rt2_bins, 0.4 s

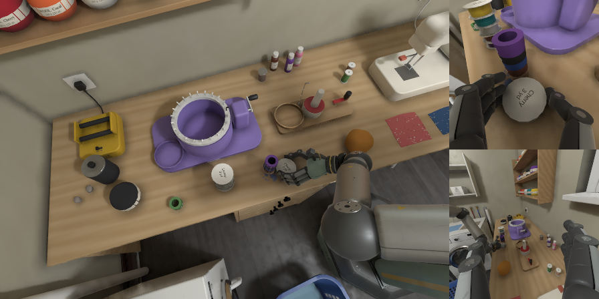R 517 -97 463, 30 95 -7, 95 -30 -1, 126, tips 0 -75 145, 23 74 147, 0 74 147, -23 74 147. L 412 492 30, 37 75 -55, 81 -55 -19, 66, tips 0 45 145, 23 -39 147, 0 -39 147, -23 -42 147. Camera 207 730 834, 39 -4 -92, -27 -96 -7

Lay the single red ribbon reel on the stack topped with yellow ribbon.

0 128 128 128 128 128 128 0 128 128 128 128 128 128 128 128 128 128 128 128 125 119 153 128 128 128 171 128 129 128 128 130 128 128 130 128 128 130 128
